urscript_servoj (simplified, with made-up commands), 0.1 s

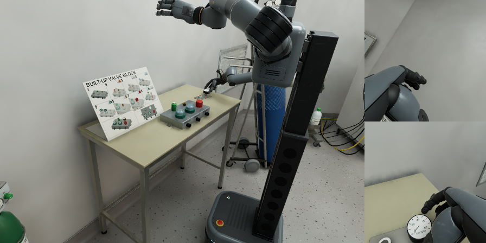R joints -25 43 -8 106 4 -35 101, 467 -433 895, 45 37 -81, 54 -84 -9, 39, tips 17 8 123, 27 83 125, 6 43 75, -13 41 66. L joints -31 103 62 142 -141 50 -32, 494 166 1439, 74 -64 -21, -67 -67 -33, 96, tips 17 13 122, 29 -106 123, 6 -107 125, -18 -107 121. Torso joints 800. Base. Camera 31 1163 1493, 32 -82 -47, -92 -39 5
right: servoj([-0.4415, 0.7442, -0.1401, 1.8528, 0.0628, -0.6164, 1.7708])
right: rq_move(152)
right: set_thumb([0.017, 0.008, 0.123])
right: set_index([0.027, 0.083, 0.125])
right: set_middle([0.006, 0.043, 0.075])
right: set_ring([-0.013, 0.041, 0.066])
left: servoj([-0.5343, 1.7994, 1.0895, 2.4785, -2.4674, 0.8770, -0.5525])
left: rq_move(0)
left: set_thumb([0.017, 0.013, 0.122])
left: set_index([0.029, -0.106, 0.123])
left: set_middle([0.006, -0.107, 0.125])
left: set_ring([-0.018, -0.107, 0.121])
set_torso([0.800])
set_base([0.000, 0.000, 0.0000])

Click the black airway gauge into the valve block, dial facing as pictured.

right: servoj([-0.4254, 0.7282, -0.1492, 1.8328, 0.0501, -0.6127, 1.7691])
right: rq_move(167)
right: set_thumb([0.017, 0.011, 0.123])
right: set_index([0.026, 0.078, 0.125])
right: set_middle([0.006, 0.043, 0.074])
right: set_ring([-0.013, 0.040, 0.066])
set_base([0.000, 0.000, -0.0003])
